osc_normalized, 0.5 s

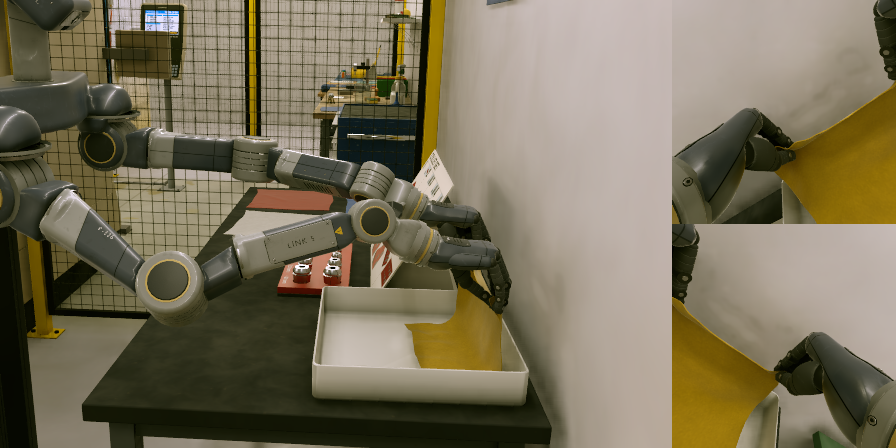R 821 -177 150, 47 3 -88, 88 5 47, 0, tips 16 45 123, 22 53 127, 5 46 125, -12 47 122, -28 49 110. L 824 19 149, 47 -2 -88, -88 5 -47, 0, tips 18 -39 126, 24 -52 126, 6 -48 125, -11 -43 56, -22 -42 51. Base. Camera 613 -1204 554, -4 96 -27, 100 5 2

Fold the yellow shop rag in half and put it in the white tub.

[0.064, -0.003, -0.101, 0.000, 0.000, 0.000, 1.00, 0.000, 0.000, 0.000, 0.000, 0.000, 0.000, 0.000, 0.000, 0.000, 0.000, 0.000, 0.000, 0.000, 0.000, 0.000, 0.062, -0.003, -0.115, 0.000, 0.000, 0.000, 1.00, 0.000, 0.000, 0.000, 0.000, 0.000, 0.000, 0.000, 0.000, 0.000, 0.000, 0.000, 0.000, 0.000, 0.000, 0.000, 0.000, 0.000, 0.000]
